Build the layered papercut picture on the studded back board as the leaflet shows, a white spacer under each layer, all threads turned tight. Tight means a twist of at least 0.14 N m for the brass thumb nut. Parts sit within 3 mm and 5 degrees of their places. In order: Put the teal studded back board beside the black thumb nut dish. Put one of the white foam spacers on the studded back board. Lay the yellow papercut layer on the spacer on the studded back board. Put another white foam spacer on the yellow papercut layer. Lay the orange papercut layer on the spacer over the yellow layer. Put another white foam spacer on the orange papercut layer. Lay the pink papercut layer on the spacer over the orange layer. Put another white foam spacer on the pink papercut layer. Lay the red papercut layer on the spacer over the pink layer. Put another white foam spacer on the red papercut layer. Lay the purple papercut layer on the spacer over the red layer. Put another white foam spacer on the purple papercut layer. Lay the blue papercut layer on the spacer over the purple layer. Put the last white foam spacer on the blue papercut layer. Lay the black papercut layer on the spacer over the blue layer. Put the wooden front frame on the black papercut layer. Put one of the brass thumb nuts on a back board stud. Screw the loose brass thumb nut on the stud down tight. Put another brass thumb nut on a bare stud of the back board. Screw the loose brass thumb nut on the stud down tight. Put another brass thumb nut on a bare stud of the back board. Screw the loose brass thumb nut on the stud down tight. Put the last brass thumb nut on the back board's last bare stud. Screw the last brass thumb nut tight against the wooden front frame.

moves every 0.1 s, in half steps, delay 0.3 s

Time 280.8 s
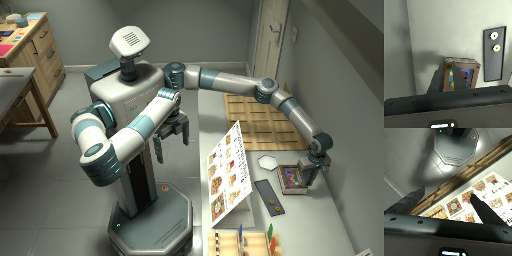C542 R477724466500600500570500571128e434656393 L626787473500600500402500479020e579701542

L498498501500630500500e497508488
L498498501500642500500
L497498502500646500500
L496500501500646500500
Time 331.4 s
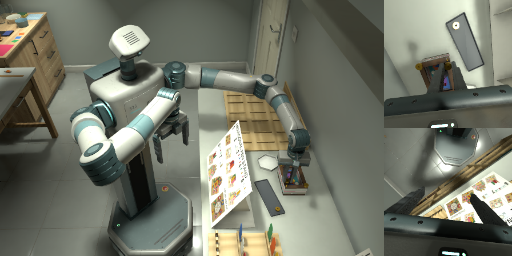C542 R477724467500600500570500571128e434655393 L604783475500600500400500510020e581707558

L497500492
L497500495
L496502498
L497504499
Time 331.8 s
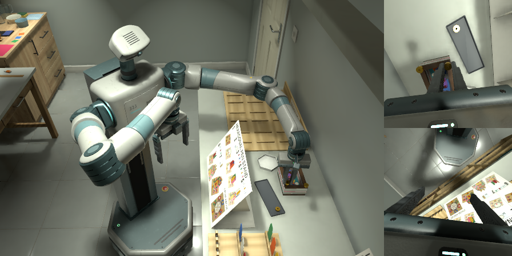C542 R477724466500600500570500571128e434655393 L604784473500600500400500510020e581707555

L497508499
L497510499
L496510501
L497510502
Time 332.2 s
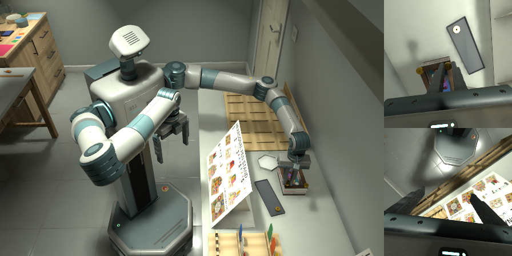C542 R477724467500600500570500571128e434655393 L604785473500600500400500510020e581708555

L497510502
L498510501e499500491
L497498499e499500491
Le499502491
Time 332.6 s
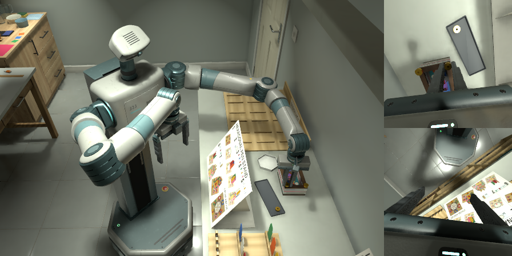C542 R477724466500600500570500571128e434655393 L604787473500600500400500510020e581708554

hold
hold
hold
hold
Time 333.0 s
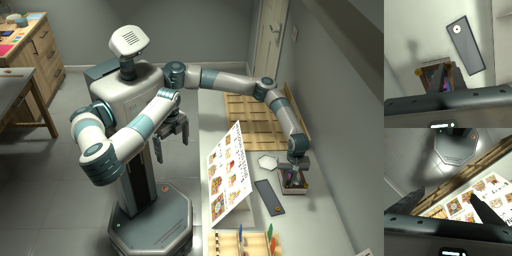C542 R477724466500600500570500571128e434655393 L604787473500600500400500510020e581708554

L498498501500546500500
L498498501500594500500
L498498501500632500500
L498500501500642500500e499498491
L498500501500646500500
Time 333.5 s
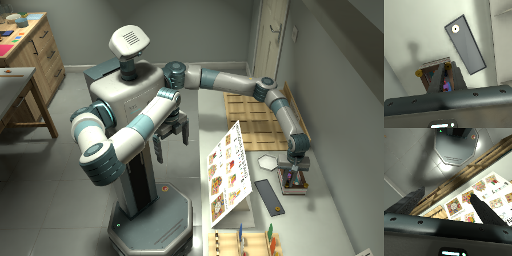C542 R477724467500600500570500571128e434655393 L604787473500600500404500530020e581709554

L498500501499646498500
L498500501499646498500e501498490
L497500499499646498500
L499500498502646499500
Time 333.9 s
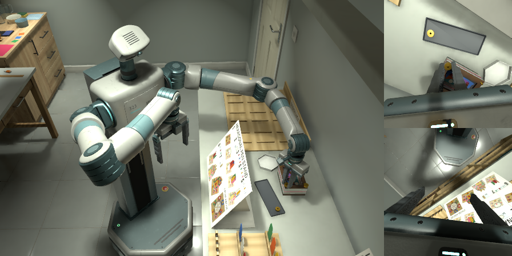C542 R476724466500600500570500571128e434655393 L603787473499600500448500585020e581708554

L499500498502646499500e498496489
L499500498500646500500
L498500501500646500500
L497500499499646498500e500500493
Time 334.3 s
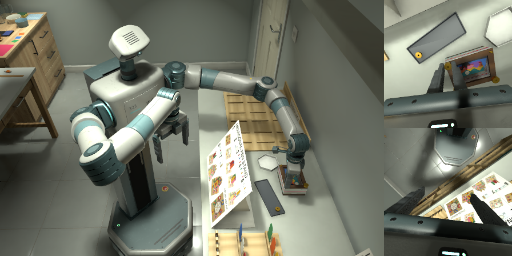C542 R476724467500600500570500571128e434655393 L604787473500600500529500596020e581708554

L497500499499646498500
L497500499499646498500
L497500499500646500500e499498491
L497500499500646500500
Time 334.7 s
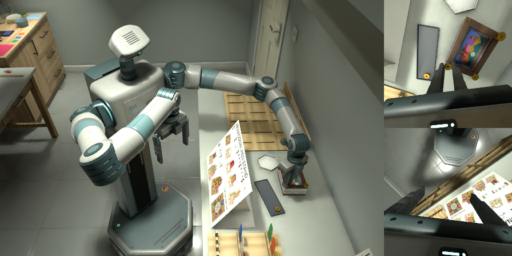C542 R477724467500600500570500571128e435655393 L604787473500600500594500533020e581707554

L497500499500646500500
L497500499499646498500e500498493
L497500499499646498500
L497500499499646498500
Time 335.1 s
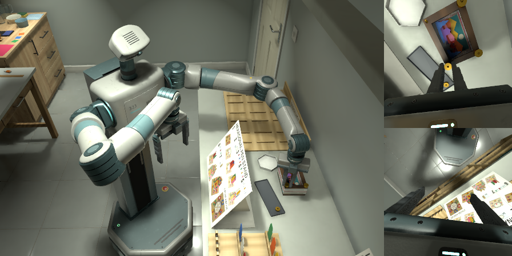C542 R477724467500600500570500571128e435655393 L604787473499600500592501461020e581706554

L497500499500646500500
L496500501500646500500e499500491
L496500501500648500500
L496500501500648500500
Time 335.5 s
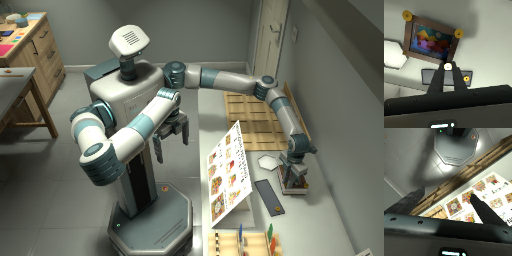C542 R476724467500600500570500571128e434655393 L604787473500600500523500403020e581706554

L496500501500644500500e500498493
L496500501500632500500
L496500501500620500500
L497500502500600500500e500486493
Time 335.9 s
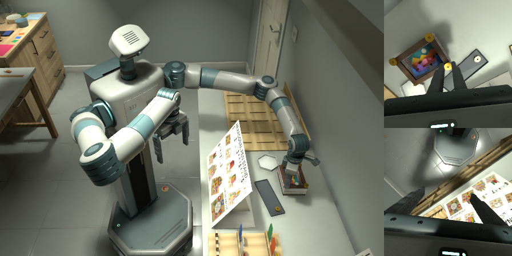C542 R477724466500600500570500571128e435655393 L604787473500600500442500418020e581705554

L497500502500566500500
hold
hold
hold
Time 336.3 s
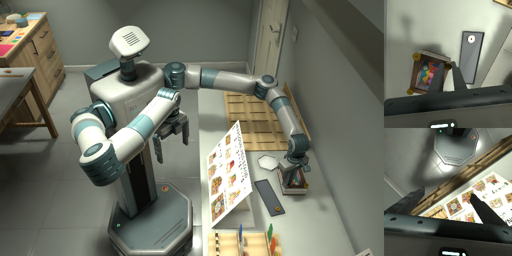C542 R477724467500600500570500571128e434655393 L604787473500600500407500462020e581705554

hold
L498498501500500500500
hold
hold
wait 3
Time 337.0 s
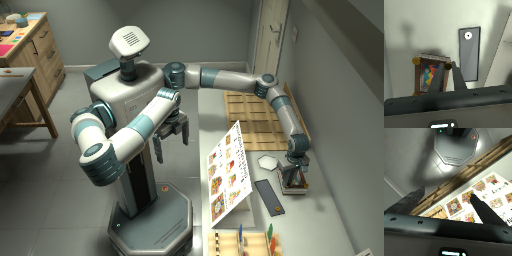C542 R476724466500600500570500571128e434655393 L604787473500600500404500471020e581703553

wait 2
L498498501500456500509
L498498501500412500500
L498498501500374500500e500502488
L496498501500360500500
L494496499500356500500
L496496501500354500500e500502488
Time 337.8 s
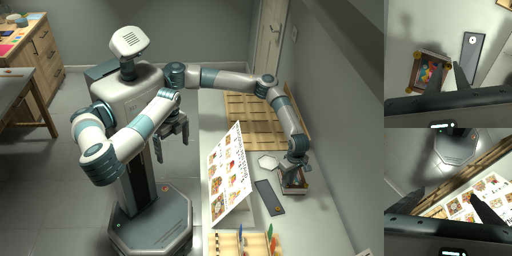C542 R477724467500600500570500571128e434655393 L604787473500600500422500437029e581704554

L497496499500352500500
L497498499500352500500
L497498499500352500500e500502488
L497498499500352500500
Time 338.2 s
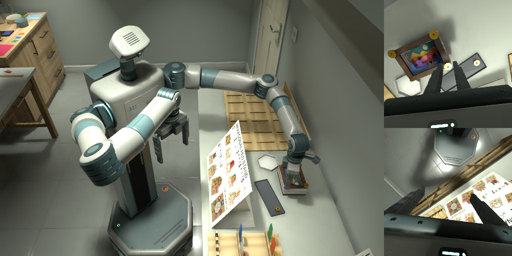C542 R477724466500600500570500571128e434655393 L604787473500600500484500401029e581703554

L498496501500352500500
L497498502500352500500e499502496
L497498502500352500500
L496498501500352500500
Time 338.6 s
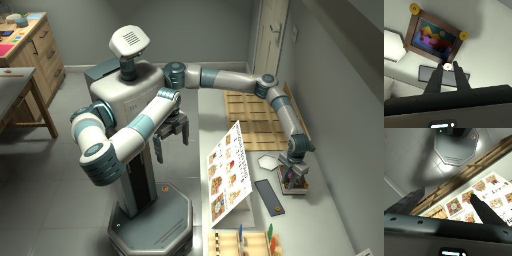C542 R477724467500600500570500571128e434655393 L604787472500600500572500430029e581703554

L497496499500352500500e499500491
L497498499500352500500
L497496499500350500500
L497498499501350502500
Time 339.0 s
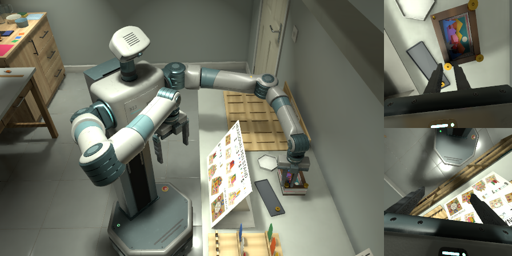C542 R477724467500600500570500571128e434656393 L604787473500600500600500508029e581704554

L498498501500352500500e499502491
L498498501500352500500
L497496502500352500500
L496496501500352500500e498502497
